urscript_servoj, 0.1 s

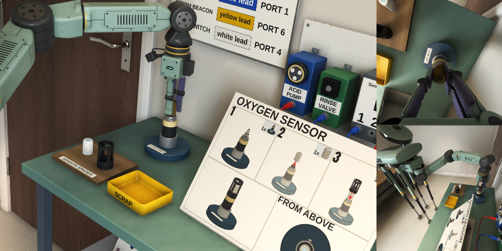R joints -38 112 94 72 68 93 -144, 826 0 138, 0 0 -100, 94 34 0, 24. Torso joints 619. Base. Camera -187 -857 688, 72 56 -41, 65 -75 11
servoj([-0.6571, 1.9582, 1.6403, 1.2619, 1.1781, 1.6259, -2.5176])
rq_move(204)
set_torso([0.619])
set_base([0.000, 0.000, 0.0000])

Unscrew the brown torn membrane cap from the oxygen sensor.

servoj([-0.6568, 1.9587, 1.6416, 1.2617, 1.1774, 1.6256, -2.5308])
rq_move(255)
set_base([0.000, 0.000, 0.0001])
